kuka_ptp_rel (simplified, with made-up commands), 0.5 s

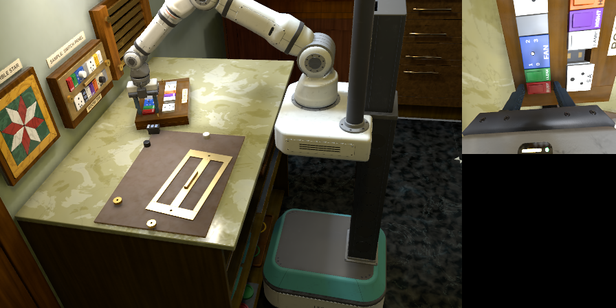R joints -2 53 80 0 46 -107, 699 21 58, 1 -1 -100, -95 -32 -1, 58. Torso joints 579. Base. Camera -88 1347 940, 27 -75 -60, -96 -26 -9

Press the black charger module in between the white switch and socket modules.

PTP_REL {A1 -2.44, A2 -3.87, A3 3.82, A4 -0.01, A5 0.09, A6 4.47}
